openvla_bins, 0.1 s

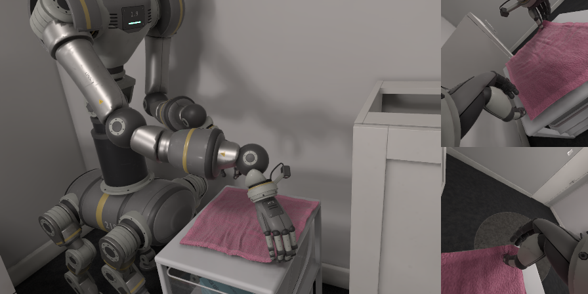R 134 219 764, 11 92 38, 34 32 -88, 28, tips 13 19 104, 17 59 106, 3 60 105, -11 60 102, -23 61 92. L 27 81 1056, 16 93 35, -86 -5 51, 28, tips 12 -19 105, 18 -60 105, 3 -60 105, -10 -60 102, -23 -62 92. Camera 1152, -12 -92 -37

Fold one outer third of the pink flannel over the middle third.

123 122 126 127 125 127 89 128 128 128 128 128 128 128 128 128 128 128 128 128 128 128 127 129 127 128 128 128 88 128 128 128 128 128 128 128 128 128 128 128 128 128 128 128
